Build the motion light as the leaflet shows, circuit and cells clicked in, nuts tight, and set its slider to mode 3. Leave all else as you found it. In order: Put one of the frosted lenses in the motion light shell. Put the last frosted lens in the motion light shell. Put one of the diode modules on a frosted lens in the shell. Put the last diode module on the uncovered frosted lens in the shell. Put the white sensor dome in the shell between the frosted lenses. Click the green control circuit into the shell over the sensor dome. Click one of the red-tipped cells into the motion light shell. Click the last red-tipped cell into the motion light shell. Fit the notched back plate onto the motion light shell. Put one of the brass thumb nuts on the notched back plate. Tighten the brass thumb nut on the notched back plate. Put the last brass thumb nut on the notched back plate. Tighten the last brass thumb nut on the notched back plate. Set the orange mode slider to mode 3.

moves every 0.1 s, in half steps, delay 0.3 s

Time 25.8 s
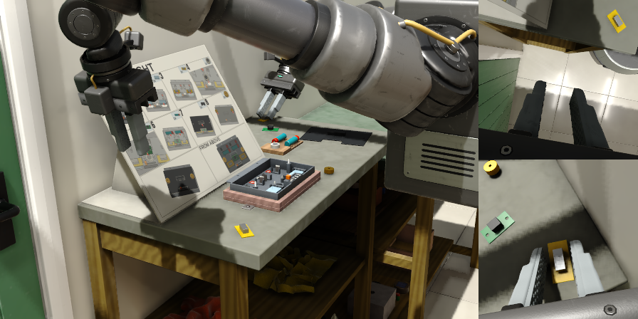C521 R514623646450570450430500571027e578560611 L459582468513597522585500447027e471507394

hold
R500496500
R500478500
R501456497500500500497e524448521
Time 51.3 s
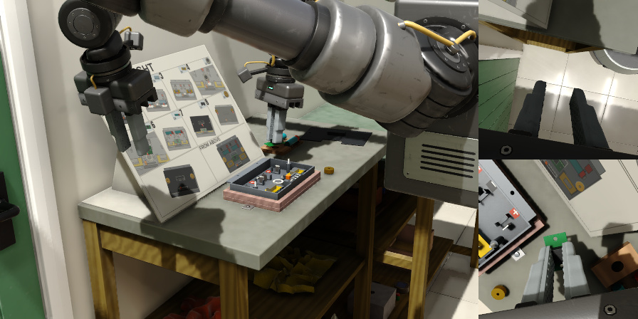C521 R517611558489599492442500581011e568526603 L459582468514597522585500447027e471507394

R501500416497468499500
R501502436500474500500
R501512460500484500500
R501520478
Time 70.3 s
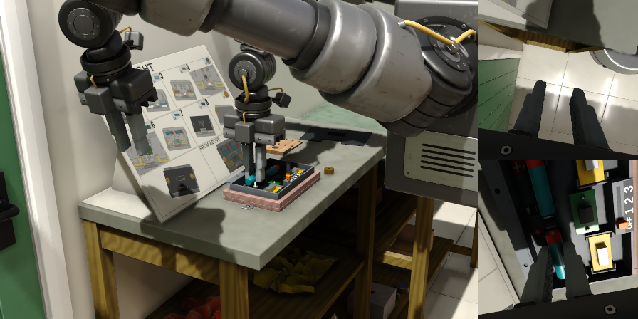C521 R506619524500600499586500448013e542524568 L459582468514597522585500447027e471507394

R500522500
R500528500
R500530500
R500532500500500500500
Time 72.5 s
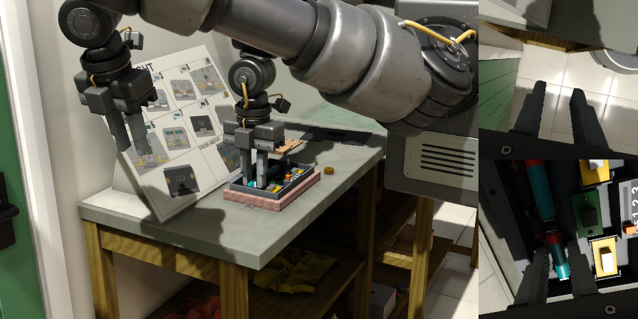C521 R506621524500600500586500448021e541527568 L459581468514597522585500447027e471507394

R537472557510496494540e523464523
R550490580514496492540e527466530
R558500593517496490540e530462531
R560502597517496490534e531464528
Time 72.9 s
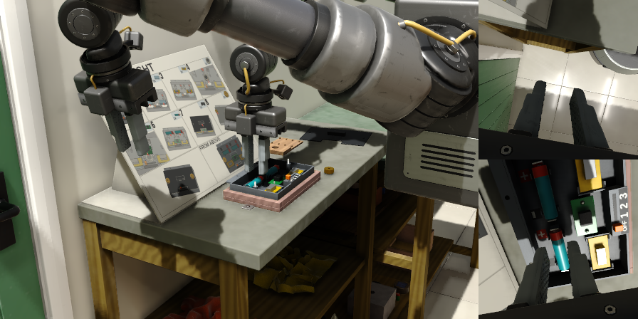C521 R507614527500600501586500449021e543521570 L459582468514597522585500447027e471507394

R560502597517496490500
R560500597519494489500
R560500597519494489500
R559502595518496491500
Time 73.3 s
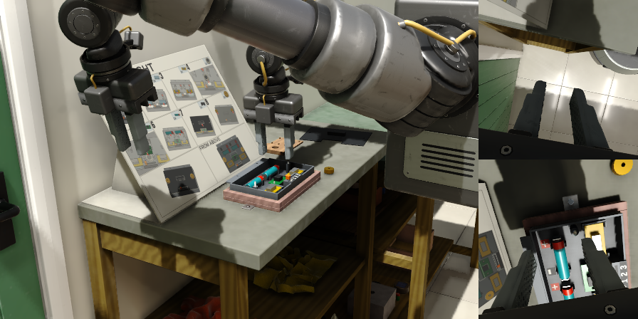C521 R517613542506599511587500451049e550513576 L459581468514597522585500447027e471507394

R560502597518496491500e528490532
R559500598518496491500e529488529
R559500598520494490500
R559500595520494490500e527488521
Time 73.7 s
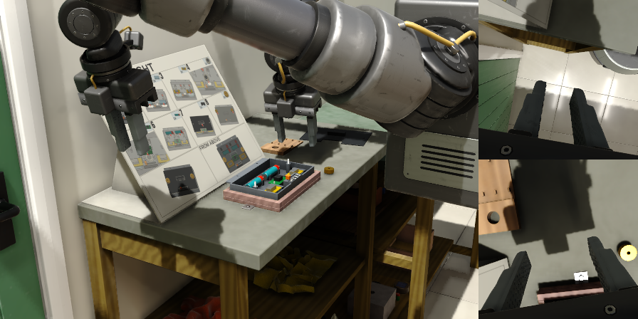C521 R531613565513596525589500455062e556511584 L459582468514597522585500447027e471507394

R559500595518496491500e526478512
R559498595518496491500
R554498586516496492500
R545500575515496493500
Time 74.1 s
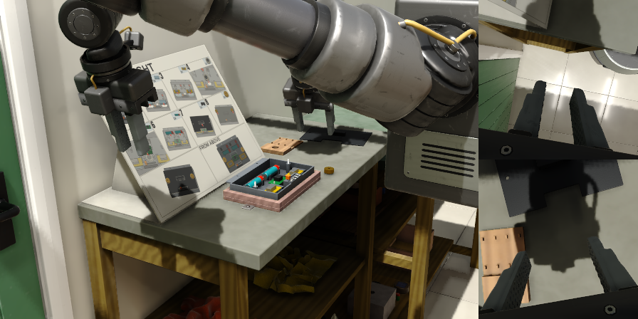C521 R544613585518591538591500458062e563509590 L459582468514597522585500447027e471507394

R535500558513496495500
R525500538510498497500
R515498521
R505500509502500499500
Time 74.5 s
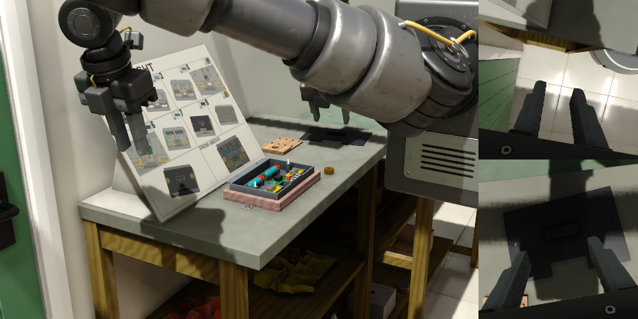C521 R555613604521585549592500461062e569508595 L459581468514597522585500447027e471507394

hold
hold
hold
R500516500
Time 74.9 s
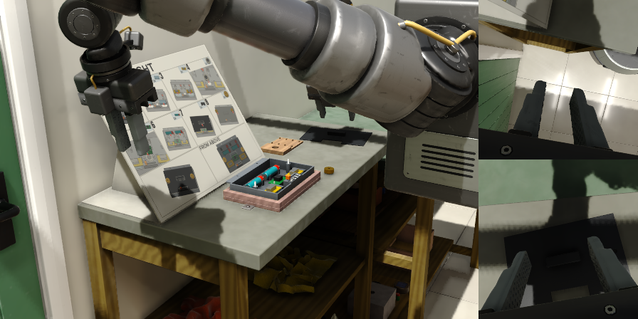C521 R559613609522582553592500462062e571509598 L459582468514597522585500447027e471507394

R501530502e486522499
R501536502
R500532500
R500528500
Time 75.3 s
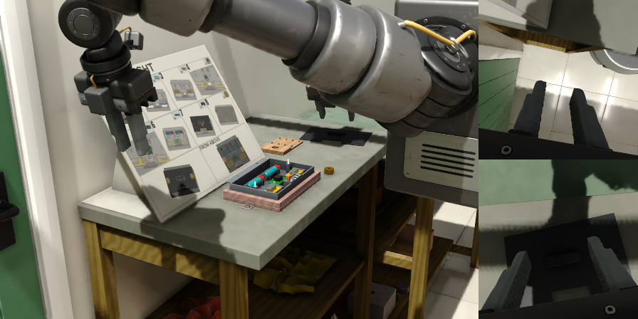C521 R559614609522582553592500462062e570510598 L459582468514597522585500447027e471507394

R500520500
R500512500
hold
hold
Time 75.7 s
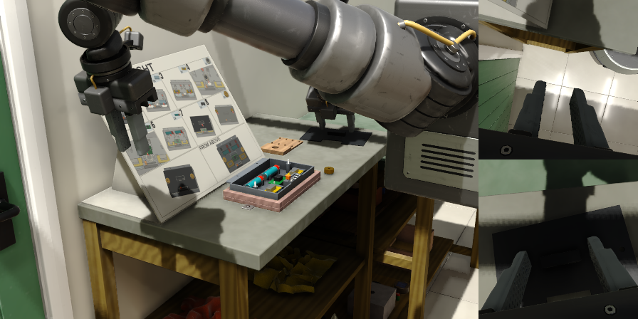C521 R559621610522582553592500462062e567515598 L459582468514597522585500447027e471507394

R502498499500500500471
hold
hold
hold
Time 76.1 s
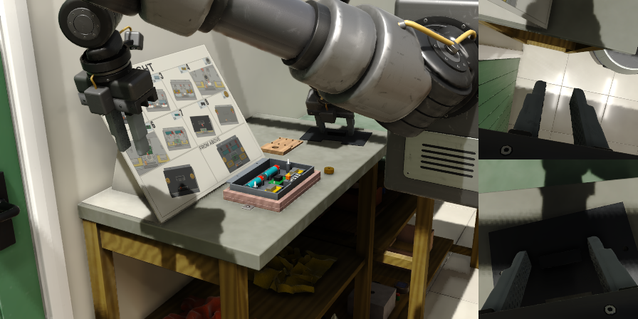C521 R559623610522582553592500462062e567517598 L459582468514597522585500447027e471507394

R500496500
R500478500
R499454498
R495432491
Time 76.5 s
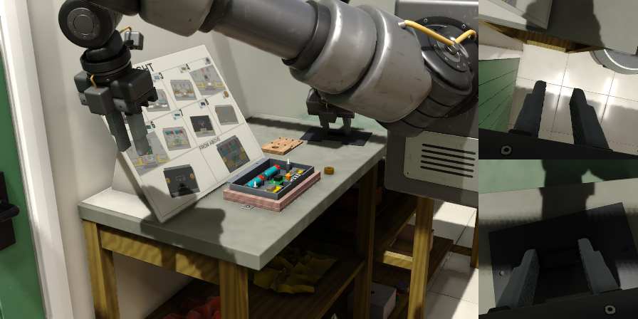C521 R559623610522582553592500462043e567517598 L459582468514597522585500447027e471507394

R491426482500496500500
R482448466500484500500e498452469
R473478455502472499500
R463494443502464499500
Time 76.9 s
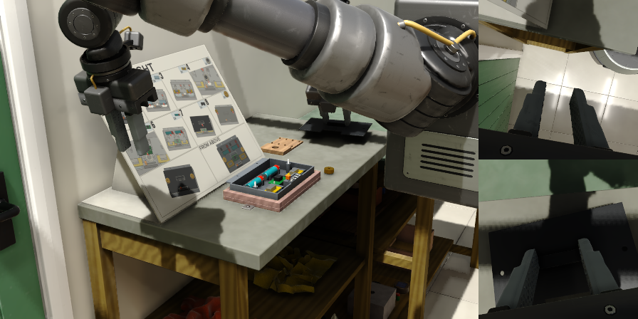C521 R558614609522582553592500462043e570510597 L459582468514597522585500447027e471507394

R457500432500462500500
R455500425498462501500
R456500424498460501500
R456500424500460500500e457494437
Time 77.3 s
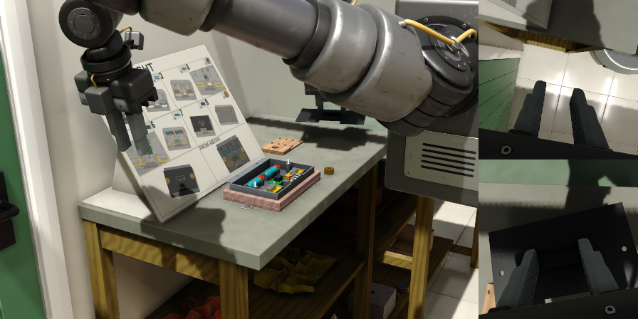C521 R553607600512582556598500479043e566503590 L459582468513597522585500447027e471507394

R456500424500460500500e458486423
R454500423500462500500e464480417
R455500422500462500500e469486425
R456500424500462500500e475494438
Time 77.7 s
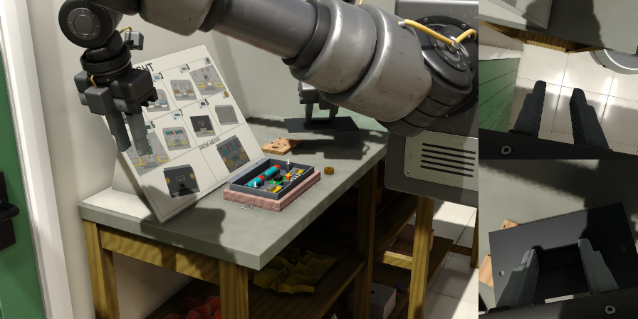C521 R544607584496582557600500507043e557502578 L459582468513597522585500447027e471507394

R456500424500460500500e478498448
R456500424498460501500e482500450
R455500422498460501500
R457498421500460500500
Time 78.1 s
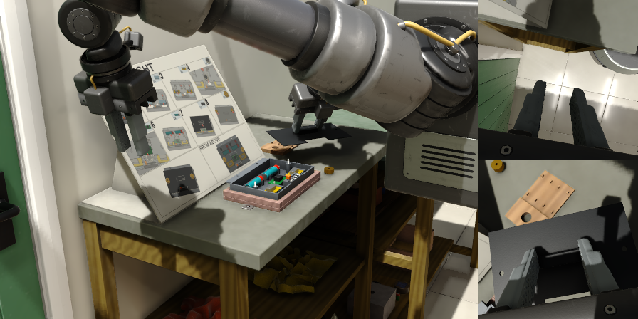C521 R534607568480582554594500535043e550500562 L459582468514597522585500447027e471507394

R457500421500460500500
R457500421500462500500
R458500423498462501500e488516484
R461498428498464501500
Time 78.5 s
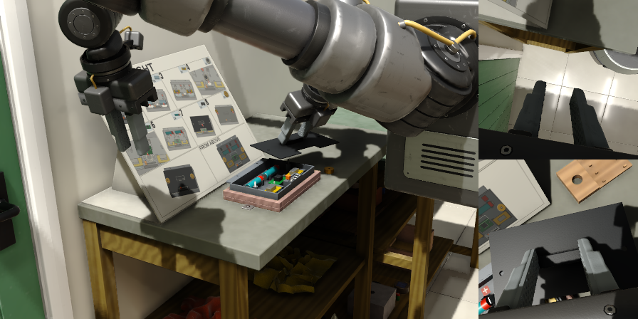C521 R526608554467582547582500557043e546500552 L459582468513597522585500447027e471507394

R468500440498470501500
R480504459500480500500
R488508477500488500500
R495510491
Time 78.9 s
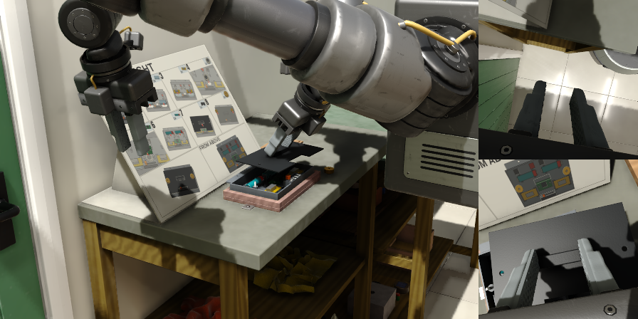C521 R517607537456582536563500578043e544503548 L459582468514597522585500447027e471507394

R499508498
hold
hold
hold
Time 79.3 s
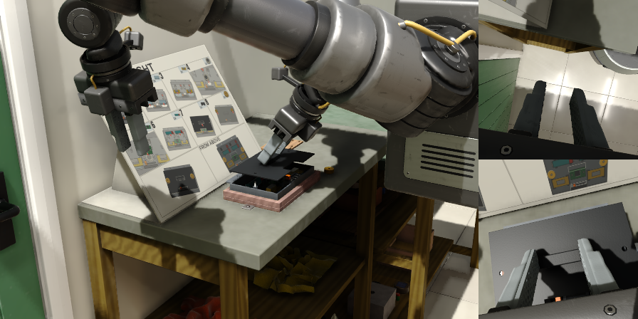C521 R513609529451582530552500585043e542505546 L459582468514597522585500447027e471507394

R500504500
R501508502
R501512502
R500512500
R500514500
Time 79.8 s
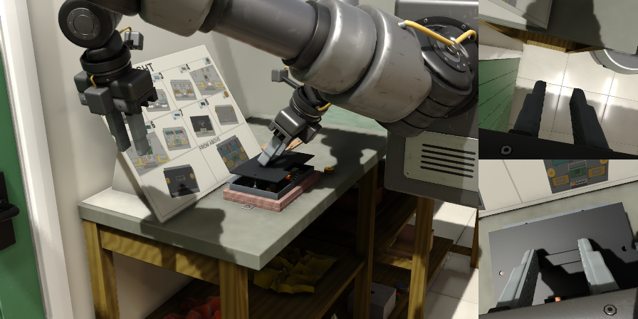C521 R513610529451582530552500585043e542506546 L459582468514597522585500447027e471507394

R500514500
R500514500
R500514500
hold
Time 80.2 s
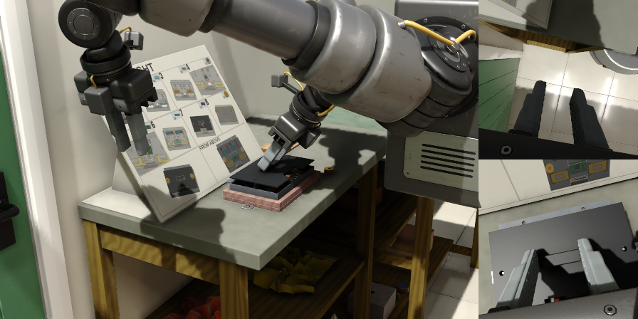C521 R513612529451582530552500585043e541508546 L459582468514597522585500447027e471507394

hold
R501502502500500500511
hold
hold
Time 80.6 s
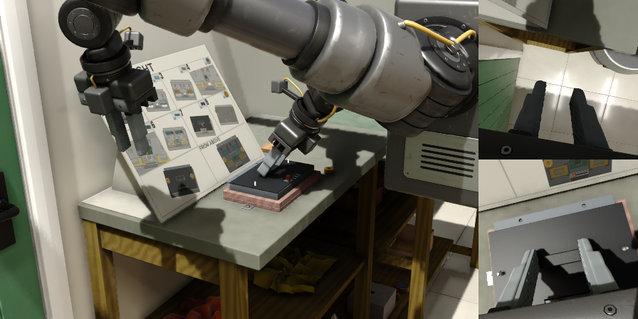C521 R513615529451582530552500585043e540510545 L459582468514597522585500447027e471507394

R500502500
R500498500
R502480499
R503462501499498498500
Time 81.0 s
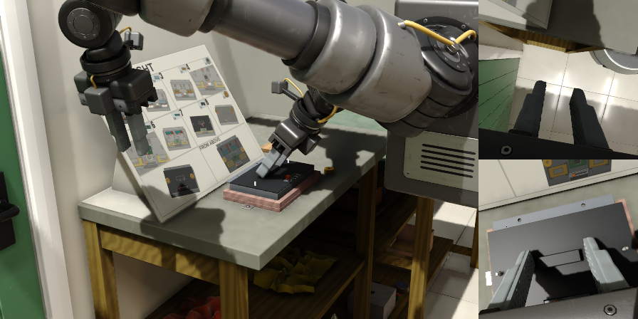C521 R513615529451582530552500585054e540511545 L459582468514597522585500447027e471507394

R513460506497496495500
R527470514494494490481
R547492528490488483500
R564510536488484477500e536496602
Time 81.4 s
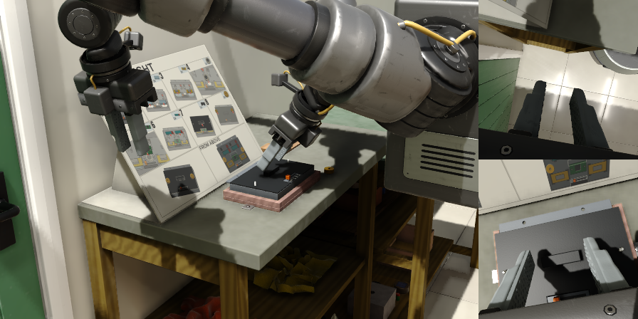C521 R513610529452582529551500586054e541507546 L459582468514597522585500447027e471507394

R570520539486482473500e542508608
R572520538486482473500
R572520538488482472500
R569518538491482473500
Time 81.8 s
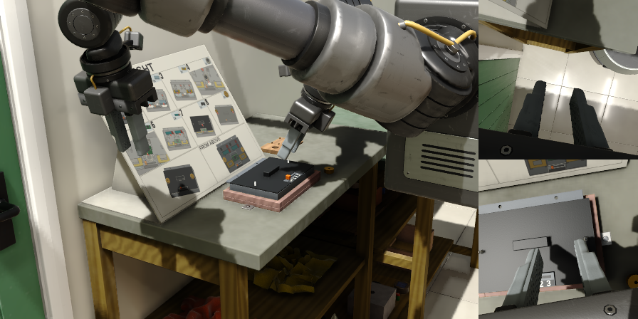C521 R524609535461590519543500590035e548504562 L459582468514597522585500447027e471507394

R562514533492486475500
R550512526493488481500
R535508519496492486500
R522504513498494489500
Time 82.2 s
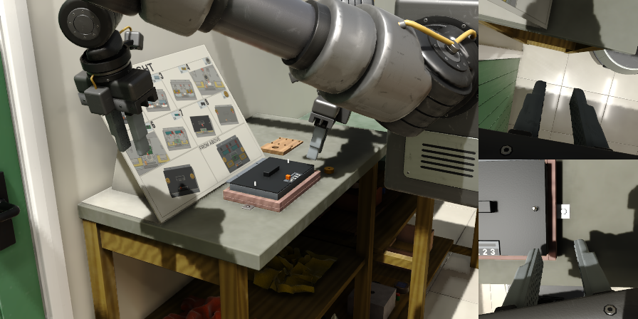C521 R538613543477597507531500595035e558507583 L459582468514597522585500447027e471507394

R510502505
hold
hold
hold
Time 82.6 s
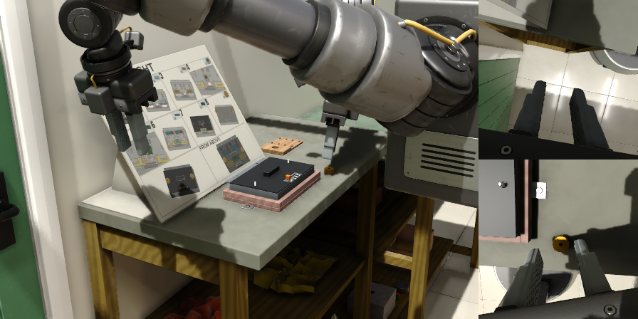C521 R545615547486599504526500597035e564510592 L459582468514597522585500447027e471507394

R500516500
R498532501
R499536503
R499532503e488526500
R500526500e489518497
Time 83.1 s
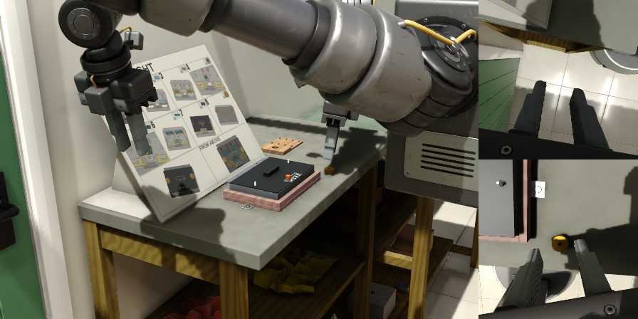C521 R545615547487599504526500597035e564511593 L459582468514597522585500447027e471507394

R502520499
R502512499
hold
hold
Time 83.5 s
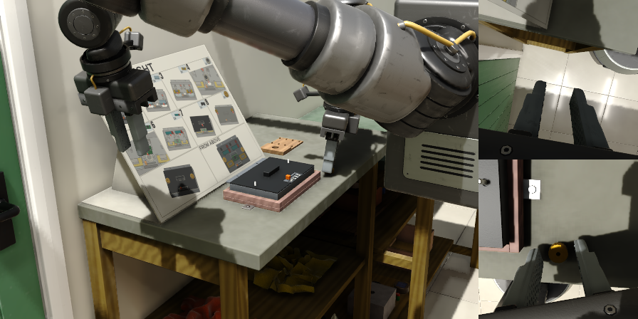C521 R545623547487599504526500597035e561517593 L459582468514597522585500447027e471507394

R500498500500500500481
hold
hold
hold
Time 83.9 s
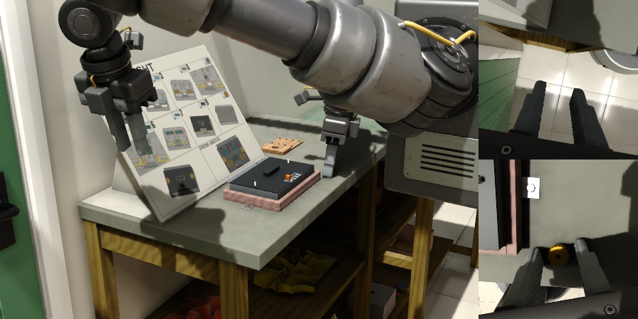C521 R545624547487599504526500597035e560519593 L459582468514597522585500447027e471507394

hold
hold
R500496500500500500495
R500480500
R498460501
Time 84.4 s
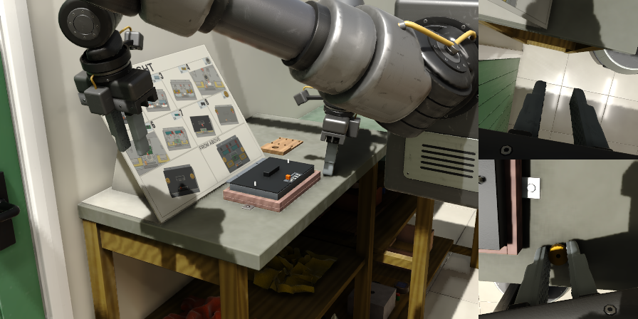C521 R545624547487599504526500597019e560519593 L459582468514597522585500447027e471507394

R493438500
R481430495500502500500
R452446489500508500500
R422470484500512500500
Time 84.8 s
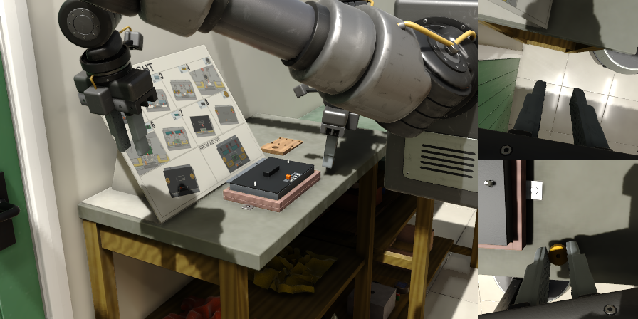C521 R544619547487599504526500597019e562515593 L459582468514597522585500447027e471507394

R415490483500512500500e469494465
R425498484500510500500
R450504490498508501500
R471508494
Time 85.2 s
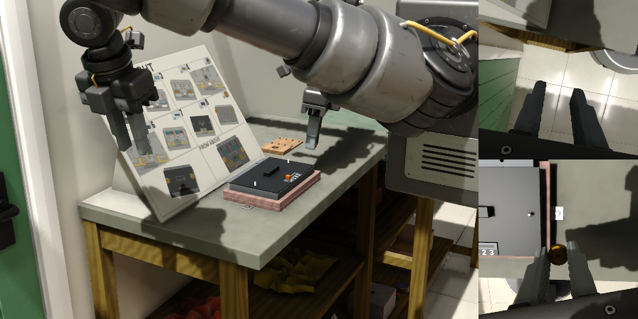C521 R533609545487599505532500595019e563506589 L460581468513597522585500447027e471507394

R487510498501502502500
R497508499
R500504500
hold
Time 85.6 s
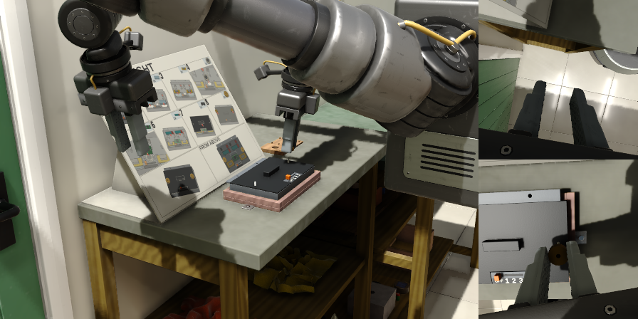C521 R523610543487599504536500593019e558507584 L459582468513597522585500447027e471507394

hold
hold
R500502500
R502504499
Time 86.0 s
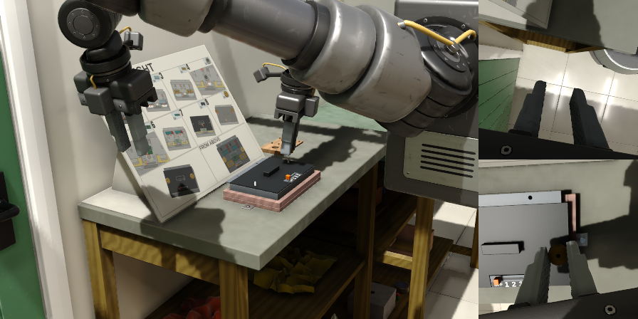C521 R523611543487599505536500593019e557508583 L459582468514597522585500447027e471507394

R502506499
R503510501
R501512502
R500512500
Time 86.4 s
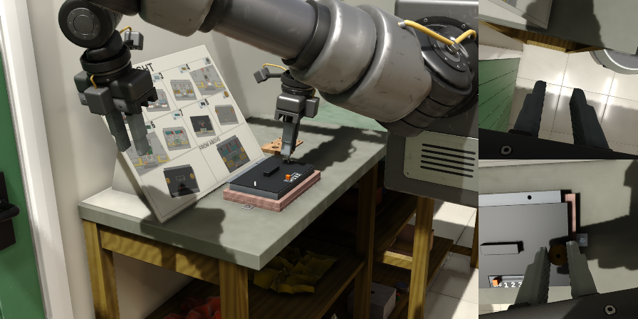C521 R523611543487599505536500593019e557509583 L459582468514597522585500447027e471507394

R500510500498500501500
R500510500
R500510500
hold
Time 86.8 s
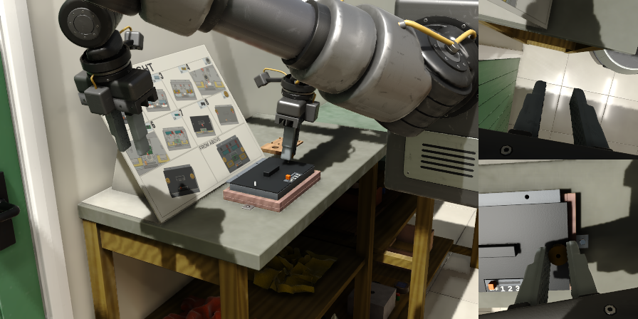C521 R523614543487599505536500593019e556510584 L459582468514597522585500447027e471507394

hold
R501502502500500500510
R501502502500500500508
hold
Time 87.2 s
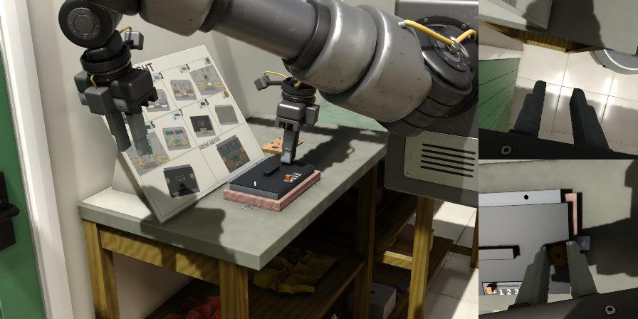C521 R523615543486599505536500593019e556512584 L459582468513597522585500447027e471507394

hold
hold
R502500499497500495500
R501500497497500490500
R500500500496500486500
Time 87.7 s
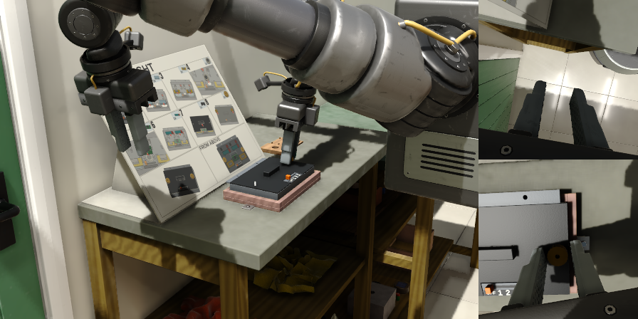C521 R523616543487599505536500593027e556512584 L459582468514597522585500447027e471507394

R500502500495500484500
R502502499495500487500
R502500499497498490500
R501498502500466496500
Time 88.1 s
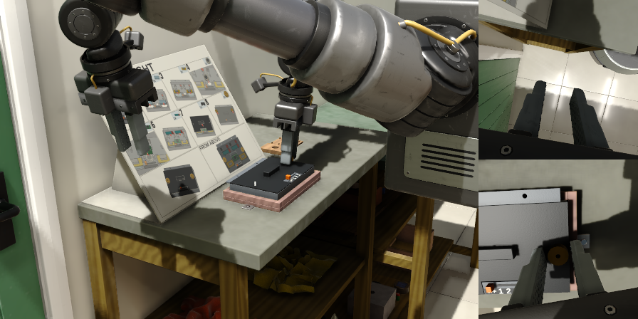C521 R523616543491600503536500593027e556513584 L459582468513597522585500447027e471507394

R500500500499426498500e499486491
R500500500500402500500
R500498500500398500500
R502500499500398500500
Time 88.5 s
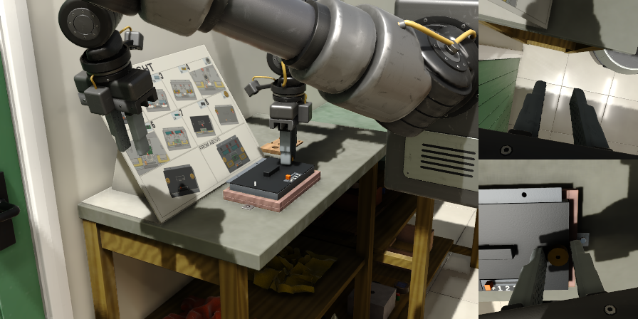C521 R524616543500600500528500596027e555513584 L459582468514597522585500447027e471507394

R500500500500398500500e501486490
R500500500500396500500
R500500500500396500500
R500498500500394500500e501484490
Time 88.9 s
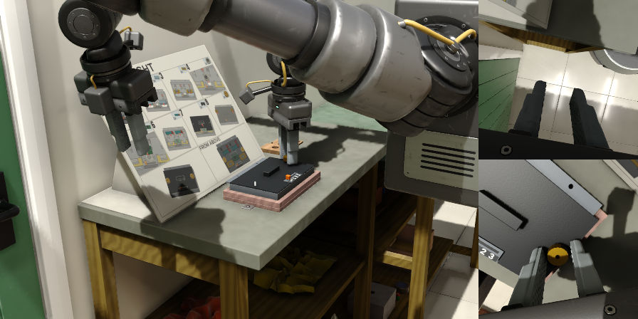C521 R524616543500600500466500594027e555511582 L459582468514597522585500447027e471507394

R500500500500396500500
R500500500500398500500
R502500499500398500500e500486488
R501500502500396500500
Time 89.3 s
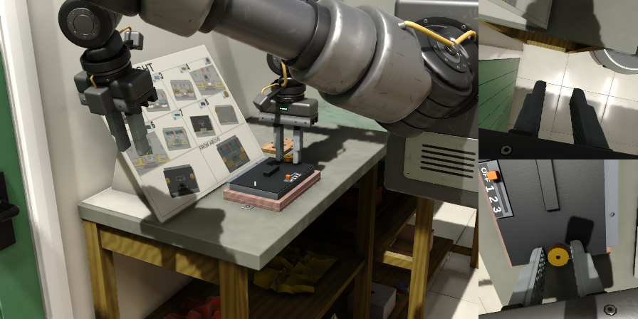C521 R523616543500600500407500537027e555508580 L459582468514597522585500447027e471507394

R500500500500398500500
R500500500499428498500
hold
R500500500500494500500
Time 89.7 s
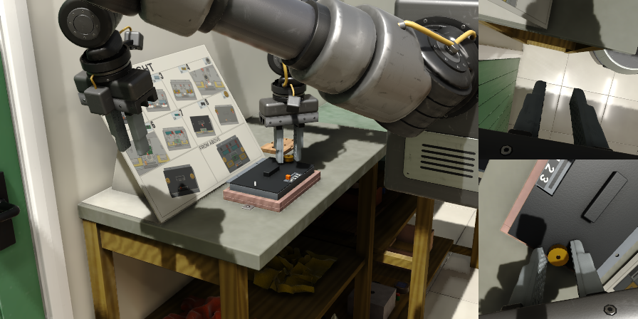C521 R524616543500600500406500465027e555505577 L459582468514597522585500447027e471507394

hold
R502498499500500500488
hold
R501500502
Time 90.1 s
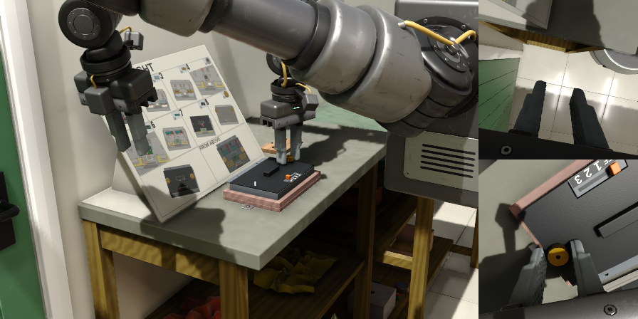C521 R523616543500600500422500437027e555504577 L459582468514597522585500447027e471507394

hold
R501500502500504500500
R500500500500536500500e500500500
R500500500500576500495
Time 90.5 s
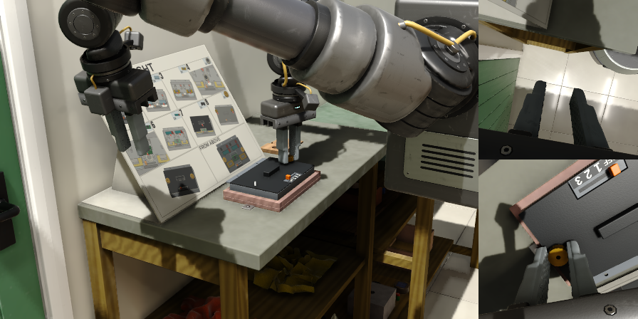C521 R524616542500600500422500437020e555504577 L459582468514597522585500447027e471507394

R500500500500600500500
R500500500500606500500e500512512
R500500500500606500500
R500500500500606500500
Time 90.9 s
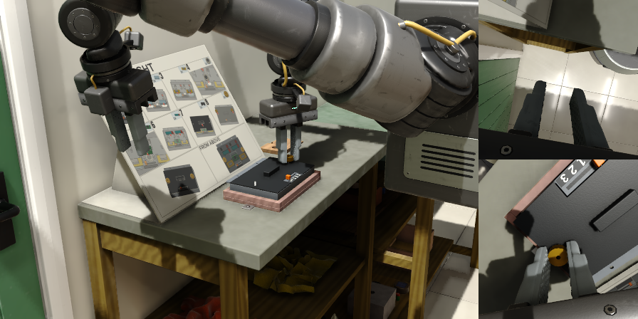C521 R524616542500600500409500459019e555505577 L459582468514597522585500447027e471507394

R500500500500608500500
R500500500500608500500e500510507
R500500500500608500500
R500500500500608500500
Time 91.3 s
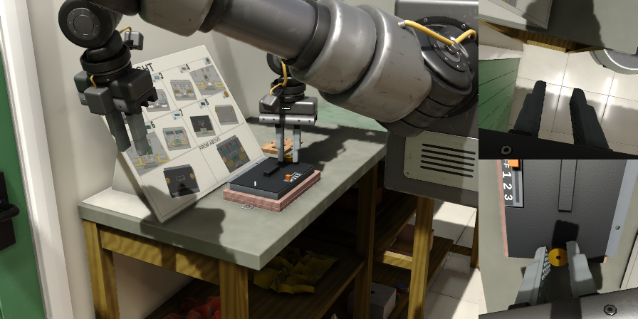C521 R524616543500600500403500525019e555508580 L459582468513597522585500447027e471507394

R500500500500608500500
R500500500500606500500e500512507
R500500500500608500500
R502500499500606500500
